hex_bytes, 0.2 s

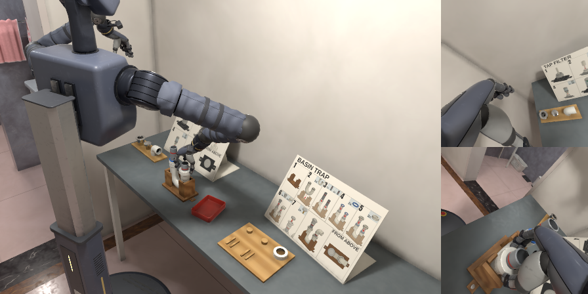R -130 859 1292, 0 100 -1, -87 1 49, 47, tips 15 16 124, 24 78 125, 7 79 125, -10 43 56, -22 42 51. L -439 456 1598, 0 100 0, -48 0 -88, 96, tips 15 12 123, 21 -106 124, 4 -106 125, -13 -107 122, -28 -104 102. Base. Camera 1001, 2 50 87, 100 -3 0

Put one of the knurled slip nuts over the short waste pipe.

80880B8017FD809B76ABC800800800800800800800800800800800800800800800800800800800800800000800800800800800800800800800800800800800800800800800800
